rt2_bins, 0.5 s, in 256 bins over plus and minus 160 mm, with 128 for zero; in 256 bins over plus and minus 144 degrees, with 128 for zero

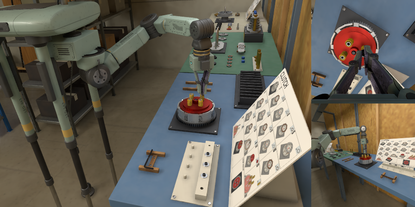R 707 17 141, 0 0 -100, 88 47 0, 5. Base. Camera 834 -919 605, -29 82 -49, 95 29 -8

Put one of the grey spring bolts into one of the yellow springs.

0 128 128 125 128 128 123 255 128 128 128
